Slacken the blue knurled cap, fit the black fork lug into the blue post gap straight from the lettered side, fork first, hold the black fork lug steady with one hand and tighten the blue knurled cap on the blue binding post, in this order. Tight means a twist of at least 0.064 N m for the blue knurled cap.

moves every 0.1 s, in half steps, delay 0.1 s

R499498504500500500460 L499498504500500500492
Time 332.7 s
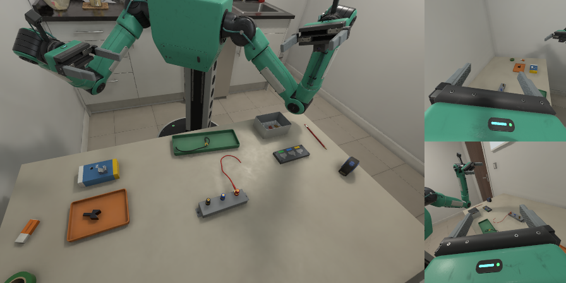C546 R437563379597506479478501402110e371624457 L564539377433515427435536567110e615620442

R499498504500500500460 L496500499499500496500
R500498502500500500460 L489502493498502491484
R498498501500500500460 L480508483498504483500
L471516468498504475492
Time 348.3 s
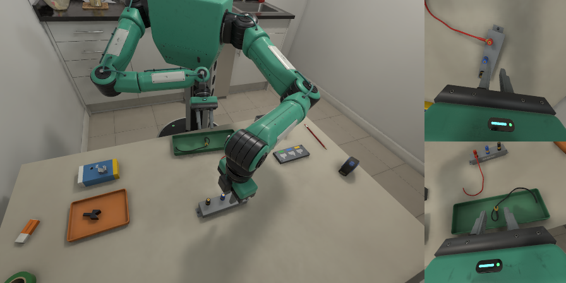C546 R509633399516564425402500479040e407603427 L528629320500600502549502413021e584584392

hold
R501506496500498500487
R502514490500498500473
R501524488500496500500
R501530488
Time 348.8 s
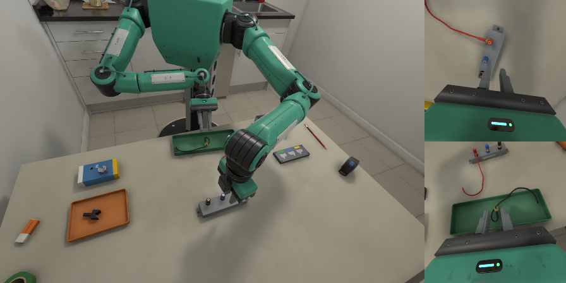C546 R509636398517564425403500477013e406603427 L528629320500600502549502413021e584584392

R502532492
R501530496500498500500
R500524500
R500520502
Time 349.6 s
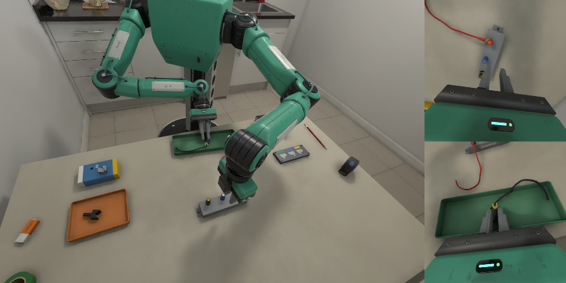C546 R510645396519564426403500476013e406607429 L528628320500600502549502413021e584584392

R500500502500500500487
hold
hold
hold
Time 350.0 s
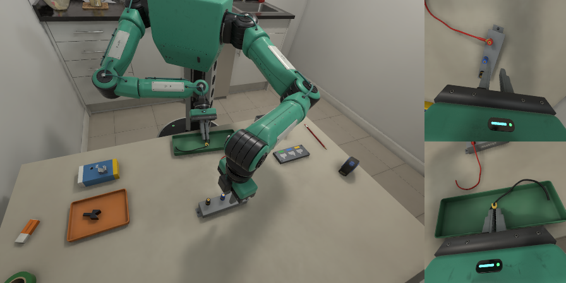C546 R510646396519564426403500476005e406607429 L528629320500600502549502413021e584584392

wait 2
R498490501
R498478500
R500460494
R501448486
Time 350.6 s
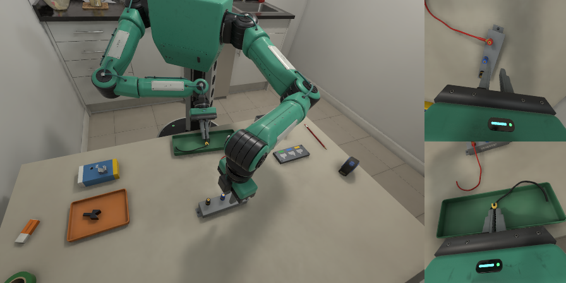C546 R510643395519564426403500476005e406605428 L528629320500600502549502413021e584584392

R504440468500496500500
R507436446500494502500
R509446424497494503500
R511462408497492503500
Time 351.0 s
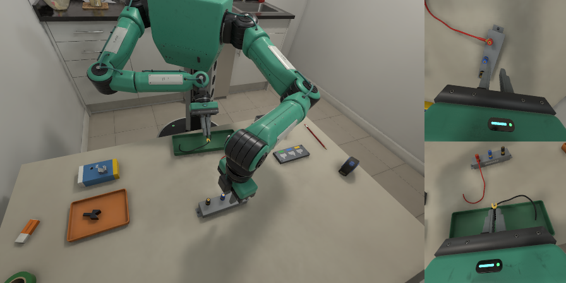C546 R511630386520565426404499473005e406596424 L528628320500600502549502413021e584584392

R511480400498492501500
R511494398498492501500
R513508398497492503500
R514516403497492503500
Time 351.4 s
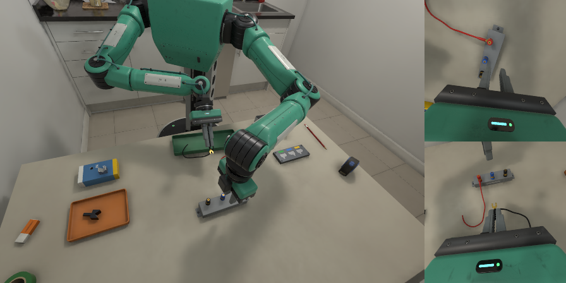C546 R514627364522564427406496467005e410590422 L528629320500600502549502413021e584584392

R513524415498492501500
R514528429498492501500
R510528445
R508526461
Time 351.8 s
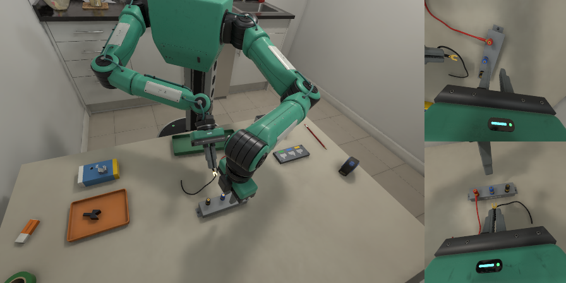C546 R517633346525564427408493462005e417590421 L528629320500600502549502413021e584584392

R506522475
R503516486
R501506494
hold
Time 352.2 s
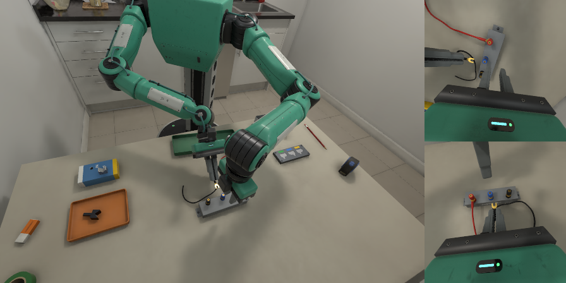C546 R519638340525564427408493462005e421591421 L528629320500600502549502413021e584584392

hold
hold
R502502500501500496500
R507506498504502491500
R509508496505502487500
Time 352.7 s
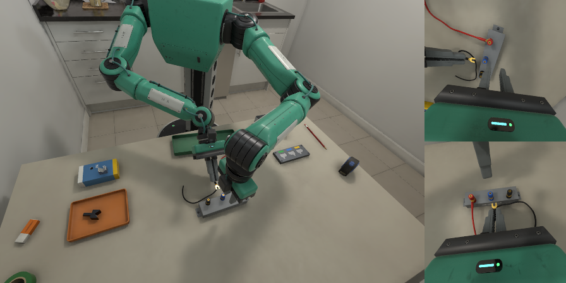C546 R519638340526564428407495463005e422592422 L528628320500600502549502413021e584584392

R510508494505502487500
R508504492502502490500
R508500492501500494500
R504500493
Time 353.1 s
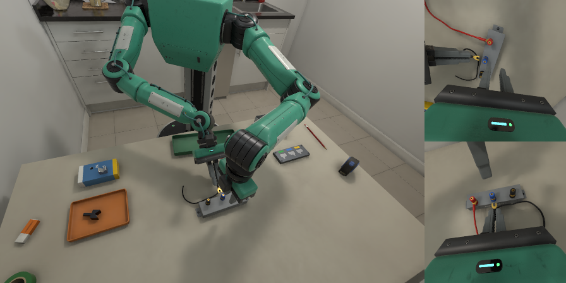C546 R522640337531564430407505464005e424594422 L528629320500600502549502413021e584584392

R503498497
hold
hold
hold
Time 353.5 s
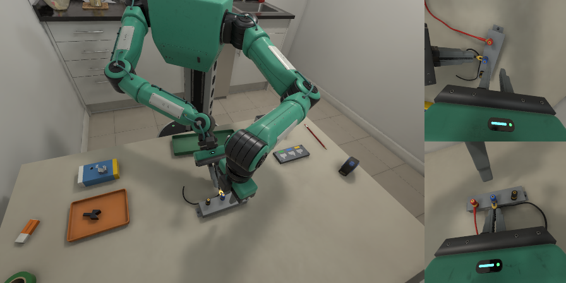C546 R522640337531564430407505464005e424594422 L528629320500600502549502413021e584584392

R498498501500502498500
hold
R498498500
R500496498498500500500
R500496498
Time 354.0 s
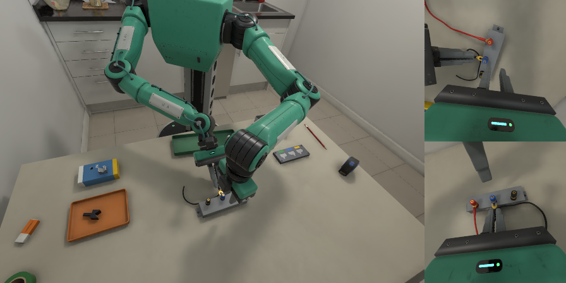C546 R522640336531564430407506464005e425594422 L528629320500600502549502413021e584584392

R500498498
R501498496
R501498496
R501496494
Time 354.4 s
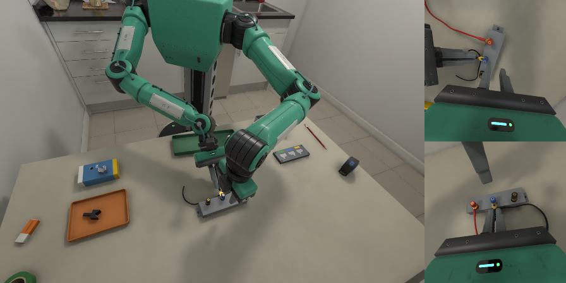C546 R523640335531564429407506464005e426594422 L528629320500600502549502413021e584584392

R501496494
R501496494
R501498496
R500498498
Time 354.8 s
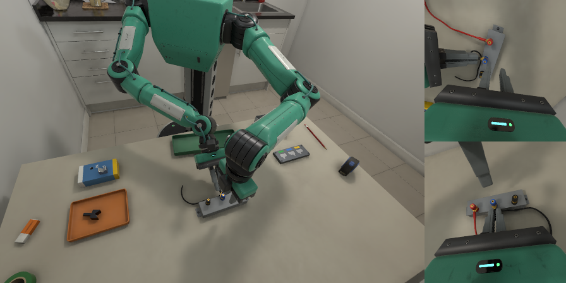C546 R524640333531564430407506464005e428594422 L528629320500600502549502413021e584584392

hold
hold
R498496501494500499500
R497496503487500495500
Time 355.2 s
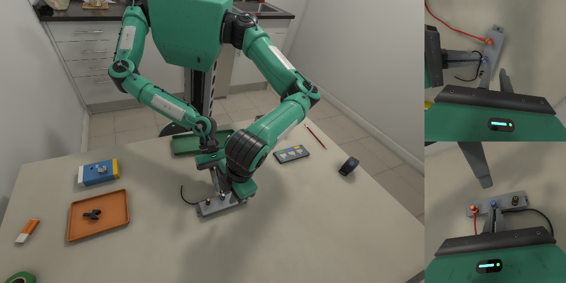C546 R524640333531563428407505464005e427594422 L528629320500600502549502413021e584584392

R499498504478502490500
R499498504472502489500 L497498503500500500497
R499498504470502488500 L495498511500498500500
R499498504470502488500 L491502520500496500500
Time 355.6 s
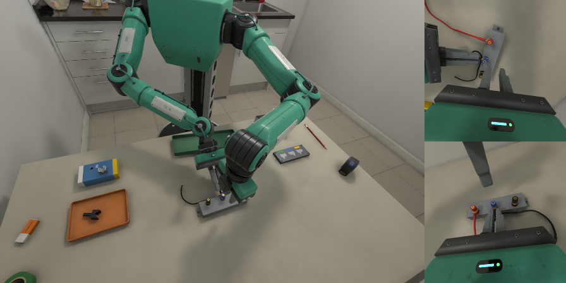C546 R524640333534545418407506465005e424602425 L528629320500600502549502413018e584584392

R499496506470500488500 L489510528500492498500
R499496506471500491500 L486518530499490498500
R499498504477502492500 L488528524498490500500
R499498504483502494500 L491536518500490500500
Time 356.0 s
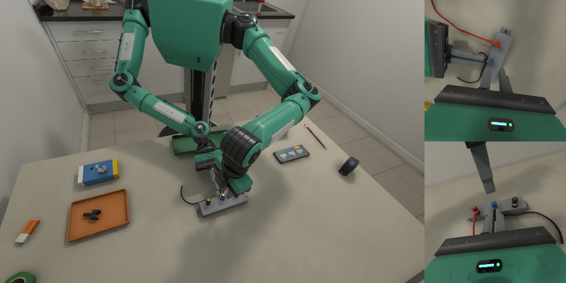C546 R523640333536528411407506464005e423612430 L525632325501600502554501416018e586587394

L495534511500490498500
L497528505500492498500
L500518502
L500510502498498500500
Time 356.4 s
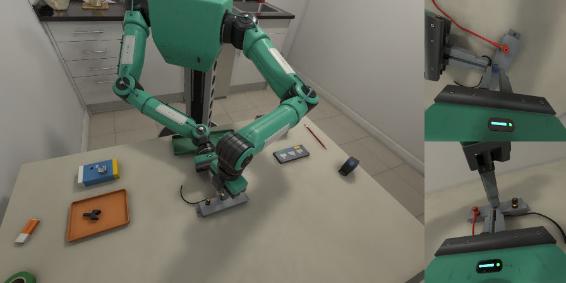C546 R523640333536522409407506465005e423614431 L525639327501600502559501420018e586589394

R500496502
hold
L500498502
hold
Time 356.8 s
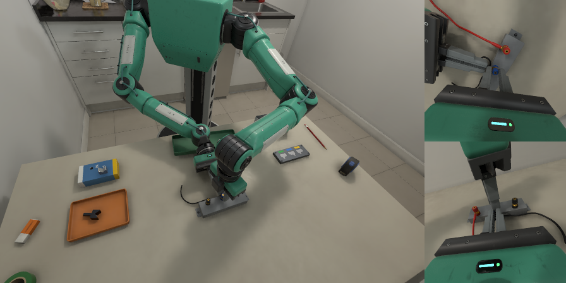C546 R523640333536522409407506465005e424614431 L525640326502600501560500420018e586590395

L500498502500500500482
hold
R500496502498500500500
hold
L500496502500512500500
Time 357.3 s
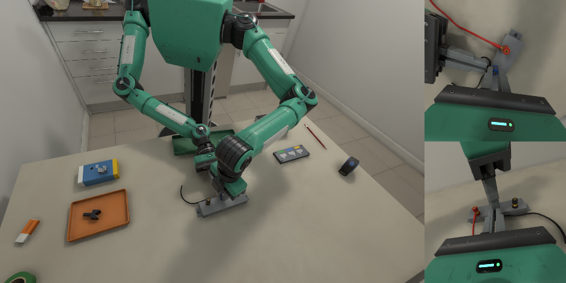C546 R523640333536522409407506465005e424614431 L525641326501600501560500420013e586590395

L500496502500532500500
L500496502500558500500
L500496502500584500500
R499498504 L500496502502600500500
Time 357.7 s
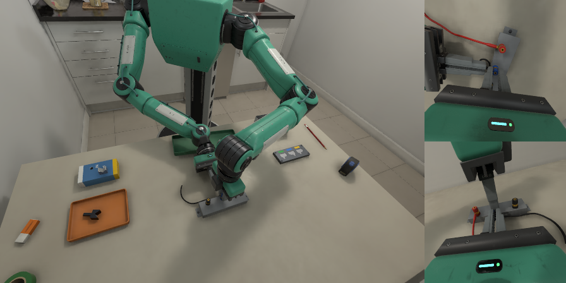C546 R523639333536522409407506465005e424614431 L525641326502600501531501405013e586589394

L500496502502606500500
L499496504502606500500
L499498504502608500500
L499498504502608500500
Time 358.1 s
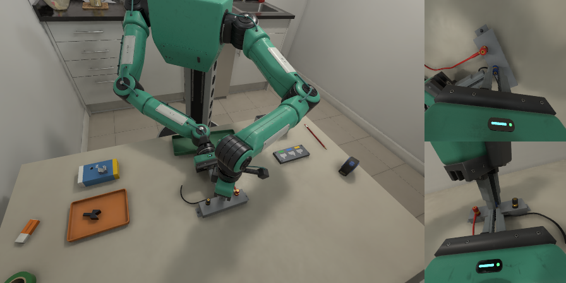C546 R523640333536522409407506465005e424614431 L525641326502600501454502411013e587587394

L499498504502606500500
L499498504502608500500
L499498504502608500500
L499498504502608500500
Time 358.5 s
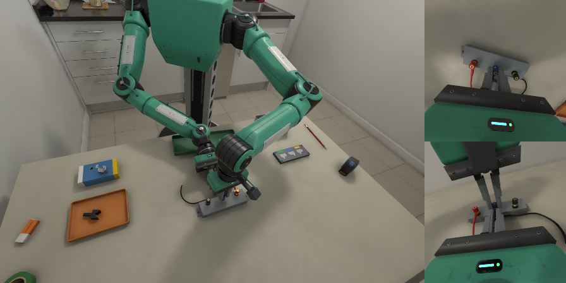C546 R523639333536522409407506465005e424614431 L525641326501600501404501472013e587585394

L499498504502606500500
L499498504502606499500
L499498504502608499500
L499498504502608500500
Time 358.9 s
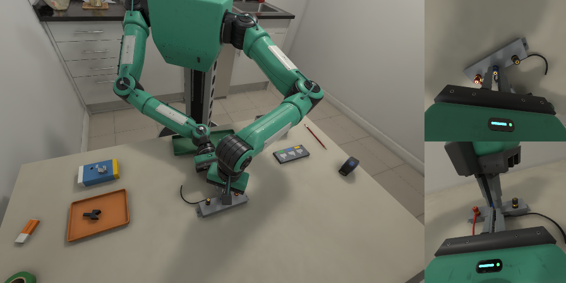C546 R523639333536522409407506465005e424614431 L525641326501600501413501549013e587583394

L499498504502608500500
L499498504502608500500
L499498504502608500500
L500498502502608499500
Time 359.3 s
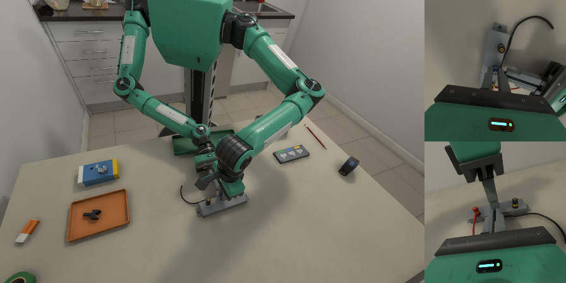C546 R523639333536522409407506465005e424614431 L525641326501600501476500597013e588582393

L500498502502608499500
L500498502502608500500
L500498502502608500500
L500498502502608500500
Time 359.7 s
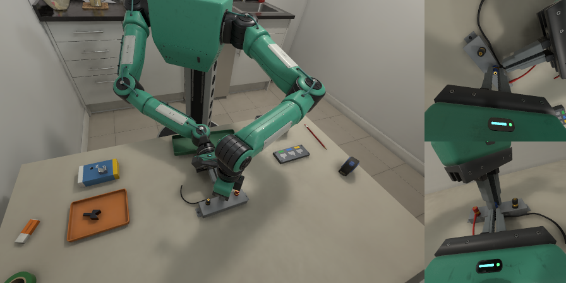C546 R523639333536521409407506465005e424614431 L525641326501600501562499578013e588581393

L500498502502606500500
L500498502502606499500
L500498502502602499500
L500498502502592499500
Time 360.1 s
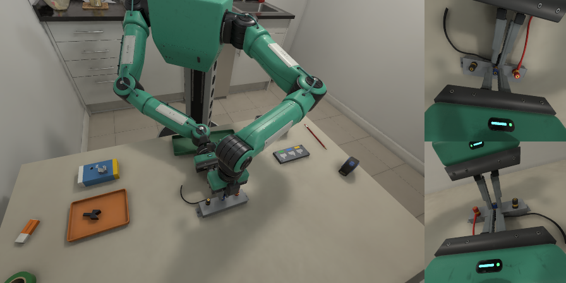C546 R523639333536521409407506465005e424614431 L525641326501600501599499511013e588580393

L500498502502580500500
L500498502500568500500
L499498504500556500500
L499498504500544500500
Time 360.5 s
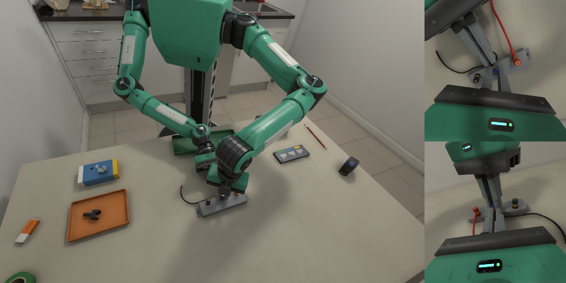C546 R523639333536521409407506465005e424614431 L525641326501600501594500465013e588579393

L500498502500532500500
L500498502500520498500
R497500503
R497500505 L500498502500504500500
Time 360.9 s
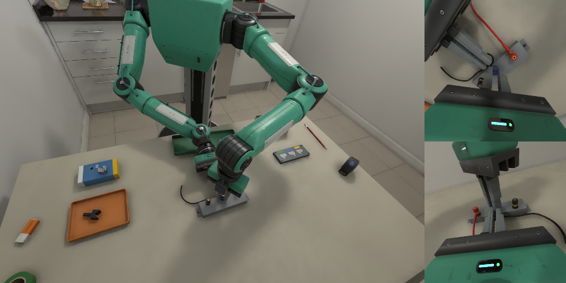C546 R523639333536521409407506465005e424614431 L525641327501600502585500447013e588579393

hold
hold
R497500503502500500515 L500498502500500500510
R497498503 L500494502500500500505
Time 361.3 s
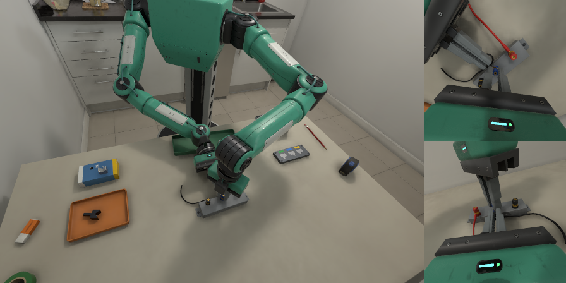C546 R523639333536521409407506465006e424614431 L525641327501600502584500446013e588579393

R495490511 L500478502
R493480521500500500504 L498458501498500500510
R485468533503500503500 L500440500
R482460541509498504511 L503428497500500500525
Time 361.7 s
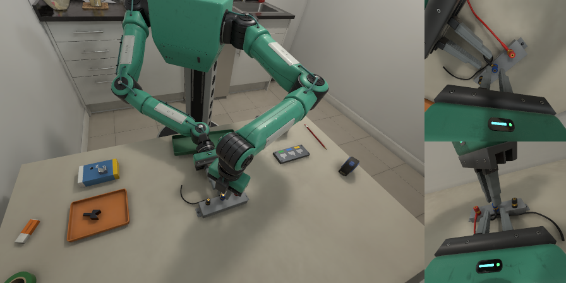C546 R522636337536523410407505465024e419613431 L525633326501600501584500446028e588576393

R483456543516498508500 L504422493e494466492
R483458545525498515511 L503426488500500498507e490462491
R481458545529498517500 L505440489e486476490
R483460543527498517504 L504458493e489486493
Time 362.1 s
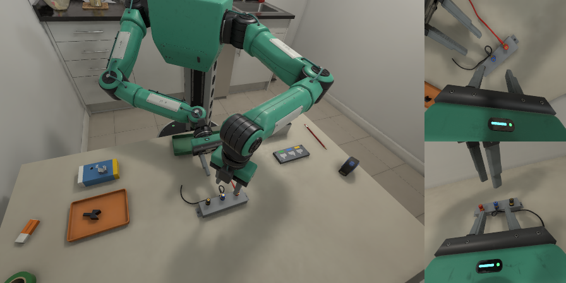C546 R518629346535538414407503464046e411602426 L526620324501600501584500446050e587569391

R488468532521498514500 L501478496
R492478523516498508500
R495486511
R497494505
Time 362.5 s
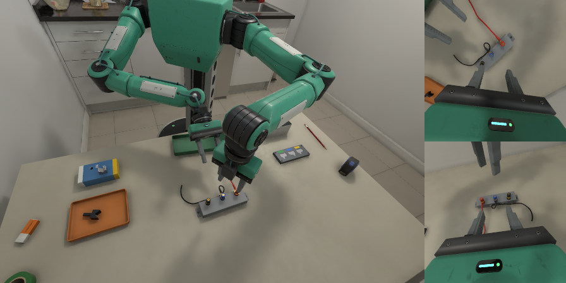C546 R516623352532553421407500462050e408595423 L526616323501600502584500446050e587568391

hold
L499496504
hold
hold
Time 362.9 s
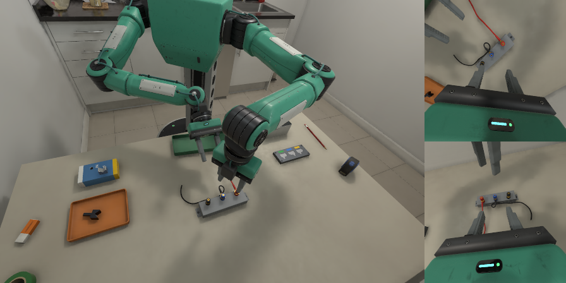C546 R516623352532553421407500462050e408594423 L526616323502600502584500446050e587568391

hold
hold
hold
hold
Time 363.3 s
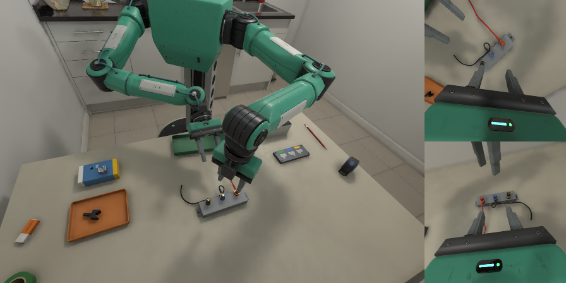C546 R516623352532553421407500462050e408594423 L526616323502600502584500446050e587568391

done
